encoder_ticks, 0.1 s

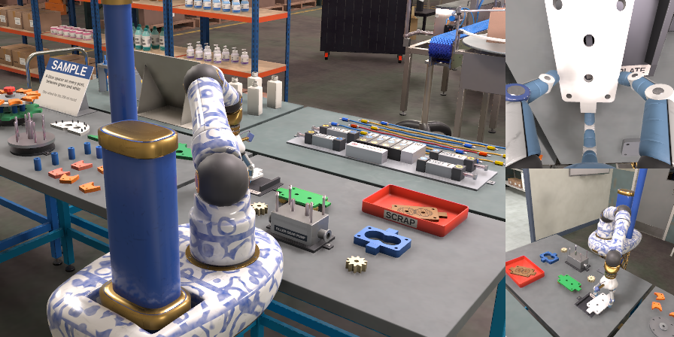R joints -52 63 -28 61 28 62 148, 534 378 32, 0 0 -100, -55 -84 0, 84, tips 0 -55 147, 44 26 146, -39 22 146. Torso joints 579. Base. Camera -877 -813 784, 73 57 -36, 62 -79 1
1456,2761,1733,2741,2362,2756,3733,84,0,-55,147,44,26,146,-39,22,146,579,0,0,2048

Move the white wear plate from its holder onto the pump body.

1456,2761,1733,2741,2362,2756,3733,68,0,-38,145,21,13,142,-20,11,142,579,0,0,2048
